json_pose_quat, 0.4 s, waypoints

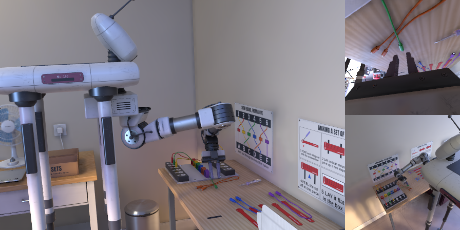R 613 76 55, -9 -50 -86, 98 -18 0, 21. Base. Camera 43 -1409 608, 24 96 -16, 97 -25 -5
{"arm": {"position": [0.613, 0.076, 0.055], "rotation": [0.169, 0.741, 0.617, -0.202], "gripper": 0.021}, "base": [0.000, 0.000, 0.000]}

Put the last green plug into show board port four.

{"arm": {"position": [0.612, 0.070, 0.014], "rotation": [0.169, 0.731, 0.632, -0.191]}}
